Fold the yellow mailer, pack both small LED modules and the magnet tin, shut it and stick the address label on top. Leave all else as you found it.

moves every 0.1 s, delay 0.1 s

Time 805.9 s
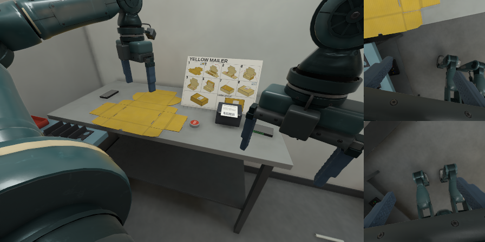C534 R544555295500600500575500434110e596511243 L467546365500600499575500434110e412509318 E541534

hold
R500497500 L500497500
R500490500e500491500 L500490500e500490500
R500482500e500482500 L500482500e500482500
R500479500e500478500 L500479500e500479500
R500480500e500479500 L500480500e500480500
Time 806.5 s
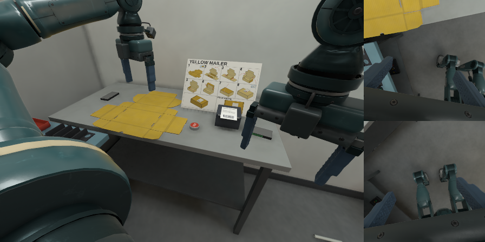C534 R544554295500600500575500434110e596512243 L467545365500600499575500434110e412510318 E541534

R500485500e501483500 L500485500e499484500
hold
hold
hold
hold
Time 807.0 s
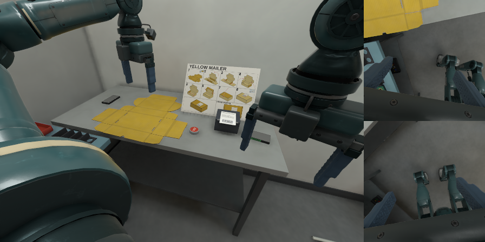C534 R544555295500600500575500434110e596511243 L467546365500600499575500434110e412509318 E541534

hold
L500499500
B501502501
B504505503
B507509506
B510513509
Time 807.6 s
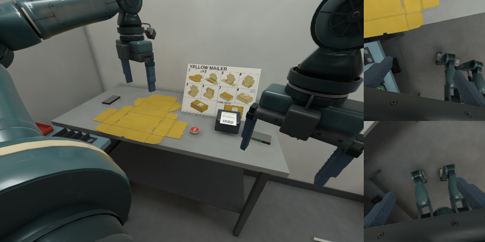C534 R544554295500600500575500434110e596511244 L467545365500600500575500434110e412509318 E541534

B512517511
B514520513
B517523515
B519526517
B521529519
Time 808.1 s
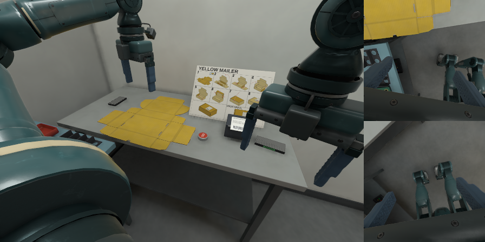C534 R544554295500600500575500434110e596511243 L467545365500600500575500434110e412509318 E541534

B522532521
B523533522
B525535523
B526537524
B527538525
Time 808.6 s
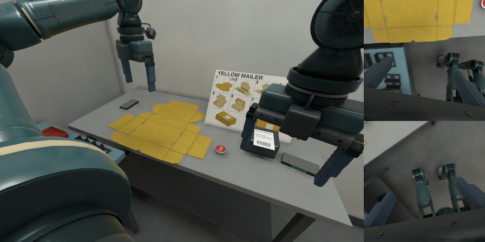C534 R544554295500600500575500434110e596511243 L467545365500600500575500434110e412509318 E541534

B527539525
B527539525
B527539526
B527538526
B527537524
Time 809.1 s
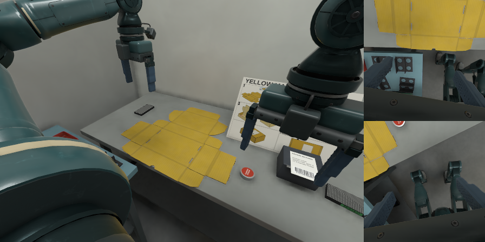C534 R544555295500600500575500434110e596511243 L467545365500600499575500434110e412509318 E541534

B526536523
B524535522
B523533522
B522530520
B520527518
